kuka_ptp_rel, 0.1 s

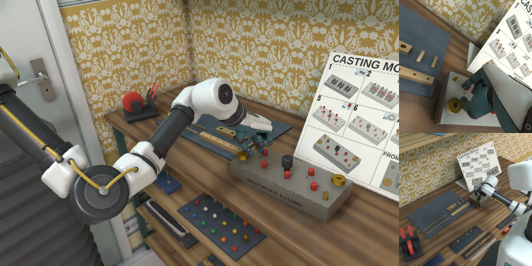R joints 10 40 102 22 -72 30, 497 -464 65, 3 -2 -100, 93 -37 4, 7, tips 11 35 120, 18 70 129, 6 44 74, -10 41 64, -22 39 58. Torso joints 332. Base. Camera -100 -854 522, 63 61 -48, 65 -75 -10

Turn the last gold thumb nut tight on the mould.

PTP_REL {A1 -0.04, A2 0.03, A3 0.06, A4 0.01, A5 0.00, A6 0.05}
GRIP(39.7)
SET_thumb({thumb_x 1.2, thumb_y -1.5, thumb_z 0.3})
SET_index({index_x 0.7, index_y -1.0, index_z -2.0})
